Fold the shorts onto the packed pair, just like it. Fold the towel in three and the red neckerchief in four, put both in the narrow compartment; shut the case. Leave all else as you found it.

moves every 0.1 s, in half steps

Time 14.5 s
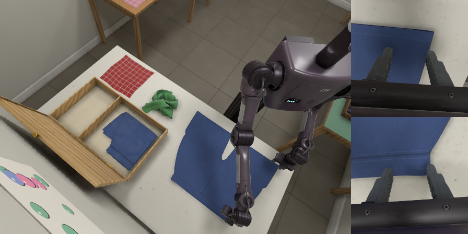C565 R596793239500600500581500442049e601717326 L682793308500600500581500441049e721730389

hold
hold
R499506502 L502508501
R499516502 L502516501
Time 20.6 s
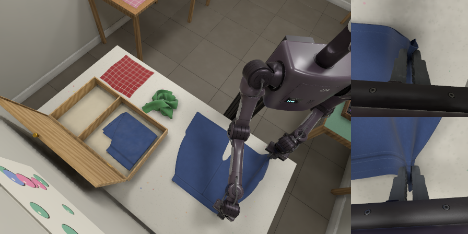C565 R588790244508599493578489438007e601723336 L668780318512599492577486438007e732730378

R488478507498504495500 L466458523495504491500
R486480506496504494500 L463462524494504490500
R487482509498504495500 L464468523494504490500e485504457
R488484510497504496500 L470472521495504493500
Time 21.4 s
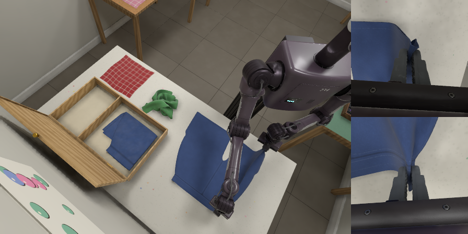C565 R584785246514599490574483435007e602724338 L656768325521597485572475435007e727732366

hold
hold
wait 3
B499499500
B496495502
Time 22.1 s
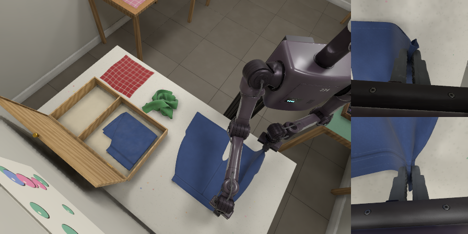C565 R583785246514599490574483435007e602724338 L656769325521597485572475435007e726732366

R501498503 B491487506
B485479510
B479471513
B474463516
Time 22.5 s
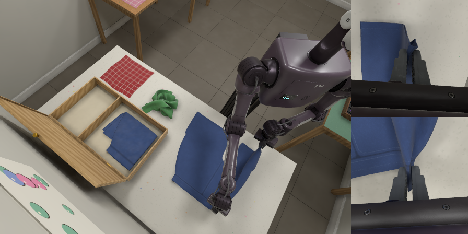C565 R580785250514599490576483437007e595724343 L650769331521597486574475437007e719732374

B470457519
B467453521
B465450523
B463448524
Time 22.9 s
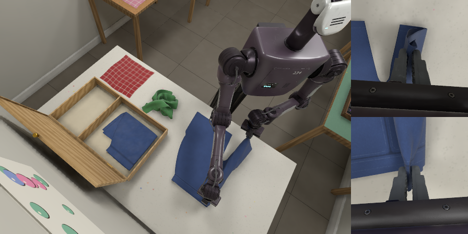C565 R568785261515599491580483442007e578724354 L633768346522597487578475442007e699732393

B462446524
B463447524
B465449523
B467453521
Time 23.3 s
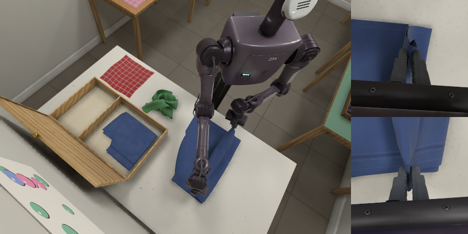C565 R554785271515599492584483448007e557724365 L612768361523597489582474448007e675732413

B470457519
B474463517
B479470514
B484478510
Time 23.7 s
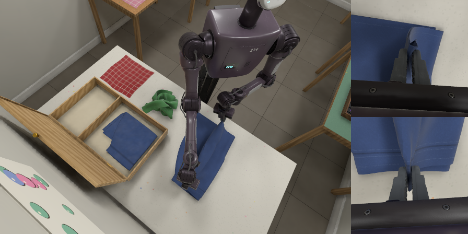C565 R543785278516598493586483453007e542724372 L597768371524597490584474453007e657732426

B490486507
B496494503
hold
hold
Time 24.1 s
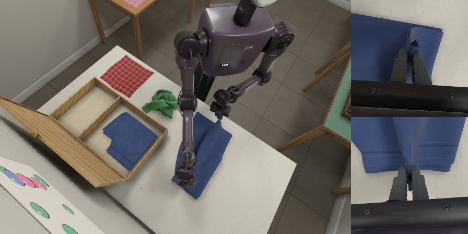C565 R542785279516599493587483454007e538724373 L594769373524597491585474454007e653732429

hold
hold
hold
hold
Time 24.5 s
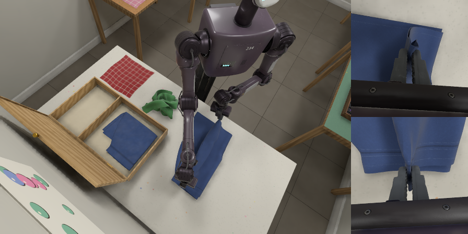C565 R542785279516599493587483454007e539724373 L594768373524597491585475454007e653732429

hold
hold
hold
hold
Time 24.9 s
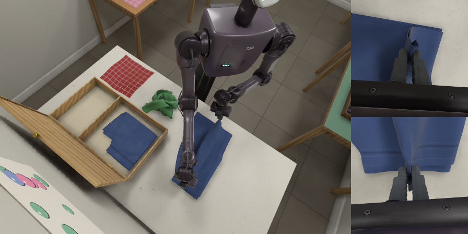C565 R542785279516599493587483454007e538724373 L594769373524597491585475454007e653732429

hold
Re490500497
hold
Re487500496
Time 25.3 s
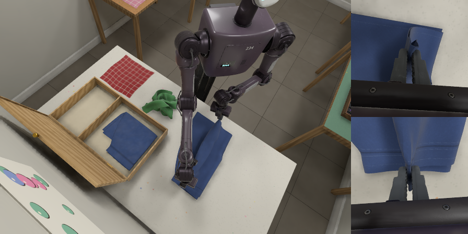C565 R542785279516599493587483454007e537725374 L594769373524597491585475454007e653732429

hold
Re487496491
hold
R498500504498500499500e491498496 L496504505498500499500
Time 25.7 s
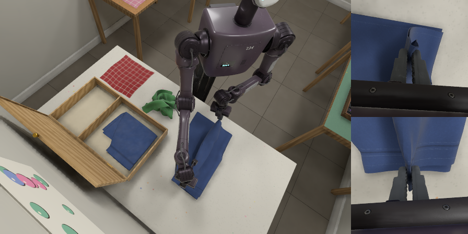C565 R542785279516599493587483454007e535724373 L594769373524597491585474454007e653732429

R498502504495502496500e496502500 L490508511496502498500
R496506503493504492500 L481514515495504497500
R497510505491504491500 L472522520493504496500
R495514506489504490500 L467530522491504496500
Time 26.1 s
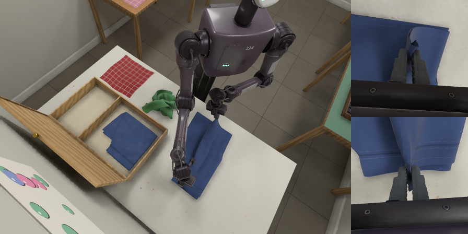C565 R541787280521597487584475452007e535726375 L589773376526595485583470453007e654731425

R494516504488506488500 L466534523489506495500
R494516504489506486500 L470536521491506496500
R494514504490506488500 L482524514497504496500
R496508503495504493500 L495508506
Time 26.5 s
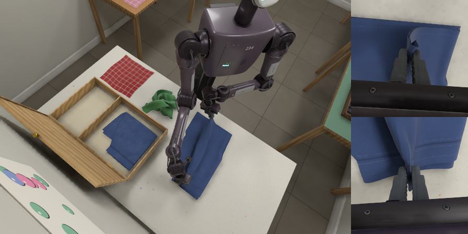C565 R539791280529593479580464451007e537727379 L583779379529593480580464452007e653731418

hold
L501498503499500502500
hold
hold
L501500503
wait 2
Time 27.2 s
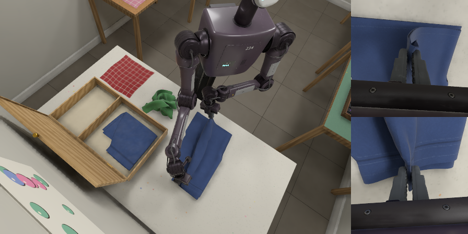C565 R539791280530593479579464451007e537727379 L583779379529594480580465452007e653731418

hold
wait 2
R499500502496500498500 L500508504
R497504501495502496500 L497518505502502501500
R496510503495504491500 L492532507503506499500
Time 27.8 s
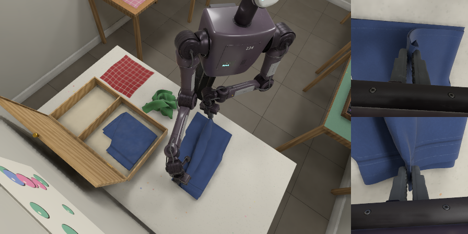C565 R539792280532592477578461451007e538727379 L583782380528594480580465450007e653731418

R495514502492504489500 L488546512503506499500
R495516502493504488500 L482550514501506498500
R495514502493504488500 L479548516497506496500
R495512502494504490500 L476542517494506490500
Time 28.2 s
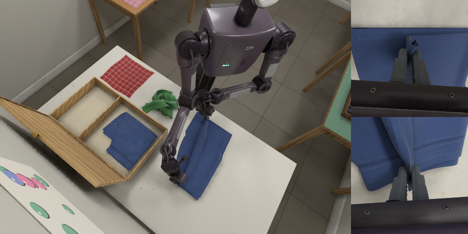C565 R537796280539587471572451451007e539727379 L578794383531593478576462447007e649731415

R496512500495504491500 L478536518492504485500
R497506501496504494500 L482524514493502488500
R497502501497502496500 L488514510493502492500
hold
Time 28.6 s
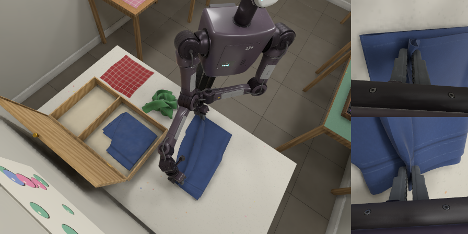C565 R536798280543585469569447451007e539727378 L574799385538588472571453448007e641730409

hold
L501498503
hold
R499498502500502500497
R498498504501502503500 L498500504502500501500
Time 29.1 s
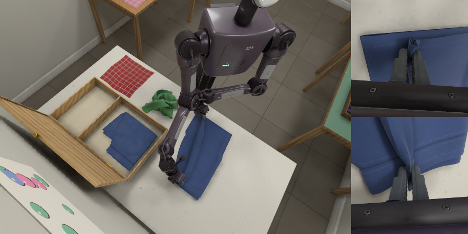C565 R536798280542585469569447450007e539727378 L574798385538588472571453448007e641730409

R497496505504500506511 L497498505505500504511
R495494506508500511500 L494496508508500511500
R491494509511500514527 L492498512511500514525
R490494511512500517500 L490498511513500515500
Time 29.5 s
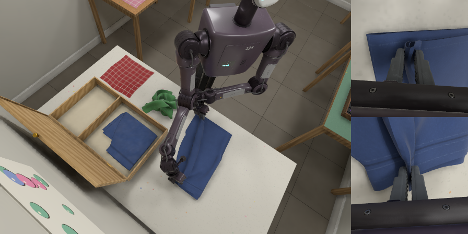C565 R535797281536590474573456447005e537727379 L573798386532592477574461446022e643731412

R489496513514500518540 L488496510512500517524
R488496512514500518500 L488496510510498516500
R491496509512500517518 L490498511511498514504
R494496508509502513500 L494498508508500511500
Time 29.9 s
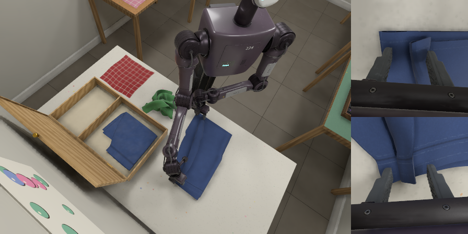C565 R532797283523596483577471444050e533728380 L570798388520597486579475443050e645732419

R496496507505500507500 L497498505505500507500
R498496504503500504500 L498498504
hold
hold
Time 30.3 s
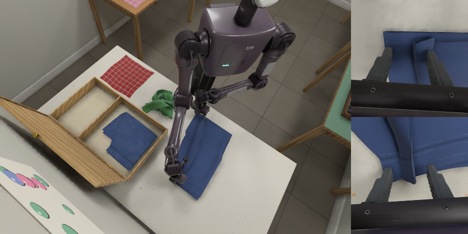C565 R531796284520597486578476443050e532728379 L569797389517598489579479443050e645732421

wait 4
R504498502 L503498504
hold
hold
hold
R501498503501500503500 L501502503501500503500
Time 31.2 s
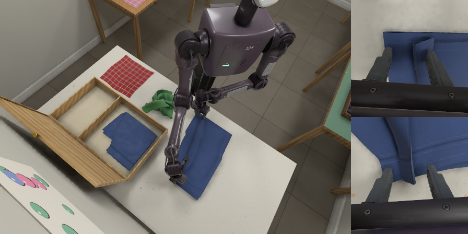C565 R532796283520597486578476443050e532728379 L570797389517598488579479443050e645732421

R502500505504500506500 L499504502504500506500
R501504507508500511500 L497508501505500512500
R498506508511500514500 L497510501508502515500
R496504509510500516500 L496508505509502513500
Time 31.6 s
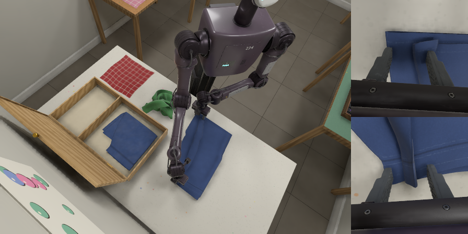C565 R531797284512599491580485441050e530727378 L569799389509599493580488442050e646733425

R494502513511498514500 L490506506507500512500
R490500515508500511500 L485504508506500510500
R488498516505500507500 L484502510504500506500
R483498521504500506500 L482500514503500504500
